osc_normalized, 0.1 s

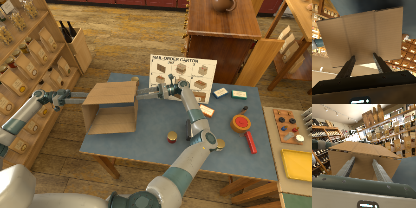R 679 -189 216, -8 99 -9, 88 3 -47, 70. L 668 104 214, 0 -100 -7, 88 3 -47, 70. Base. Camera 53 -287 1029, 57 0 -82, -2 -100 -2

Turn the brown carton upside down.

[0.028, 0.004, 0.004, 0.015, 0.148, -0.002, -0.09, 0.018, -0.006, 0.011, -0.026, 0.150, 0.025, -0.09, 0.000, 0.000, 0.000]
